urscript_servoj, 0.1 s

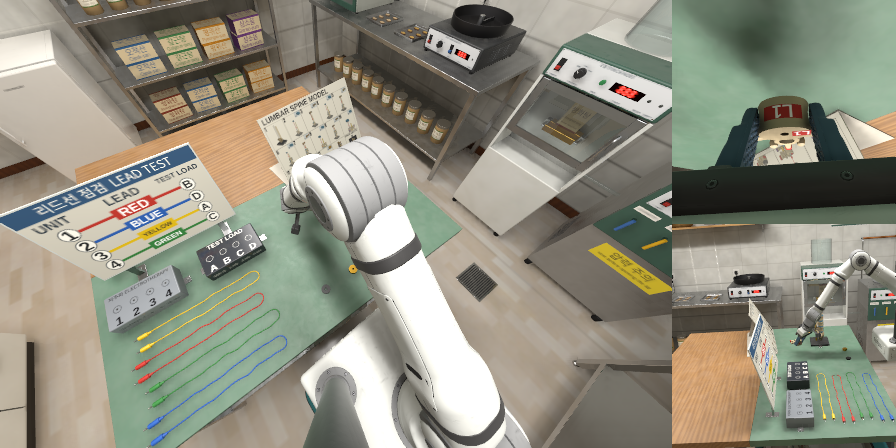R joints -86 48 98 -66 20 99, 176 646 75, 35 39 -85, -74 67 0, 43. Torso joints 520. Base. Head 52 60. Camera -35 203 754, 31 40 -86, 79 -61 0
servoj([-1.5010, 0.8335, 1.7107, -1.1546, 0.3562, 1.7206])
rq_move(156)
set_torso([0.520])
set_base([0.000, 0.000, 0.0000])
set_head([0.9085, 1.0402])

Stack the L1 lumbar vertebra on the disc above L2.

servoj([-1.4592, 0.7253, 1.7250, -0.9358, 0.3177, 1.3494])
rq_move(179)
set_base([0.000, 0.000, 0.0005])
set_head([0.9065, 1.0397])
